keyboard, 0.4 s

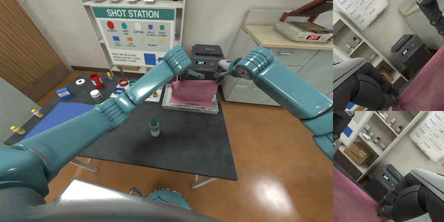R 248 328 462, 2 97 26, 6 -26 96, 0, tips 15 37 126, 21 50 126, 5 50 127. L 81 332 481, 6 96 26, -21 26 -94, 0, tips 14 -38 126, 22 -49 125, 6 -48 125. Base. Camera 507, 0 78 63, 100 0 0

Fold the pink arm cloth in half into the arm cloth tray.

R> a1 r7 s7 L> a1 r8 s6
